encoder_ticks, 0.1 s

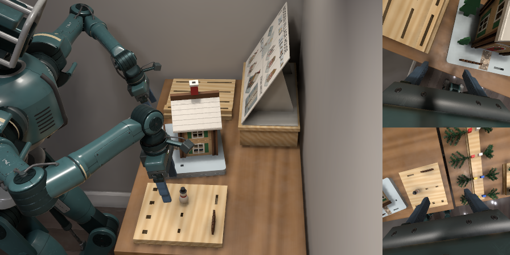R joints 107 48 -95 97 -85 90 -131, 507 -235 268, 17 0 -99, 0 -100 0, 84. L joints 103 91 -120 138 -121 69 -116, 343 342 106, 34 6 -94, 18 -98 0, 84. Torso joints 395. Base. Camera 739 -1220 1202, -13 79 -60, 99 12 -6
3267,2595,971,3151,1081,3077,554,84,3223,3080,681,3624,667,2835,732,84,395,0,0,2048

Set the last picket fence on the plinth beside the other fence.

3225,2538,954,3123,1021,3005,585,84,3281,3192,675,3583,722,2840,564,84,393,0,0,2048
